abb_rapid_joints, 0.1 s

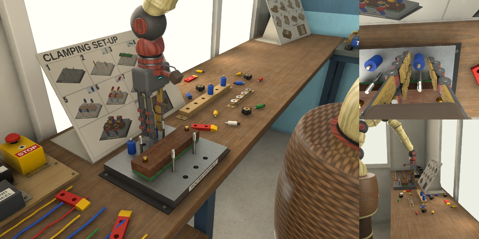R joints -19 14 37 97 0 31 13, 515 171 58, 0 0 -100, 11 -99 0, 32. Torso joints 263. Base. Camera 7 630 460, 59 -65 -49, -75 -67 -1
MoveAbsJ [-19.3,14.1,37.4,96.8,0.0,31.2,13.2], vmax, fine, tool0;
g_MoveTo 32.1;
Set_torso [262.8];
Set_base [0.0,0.0,0.0];

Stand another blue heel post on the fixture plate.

MoveAbsJ [-19.3,13.9,37.3,96.8,0.0,31.4,13.2], vmax, fine, tool0;
Set_base [0.1,0.0,0.0];
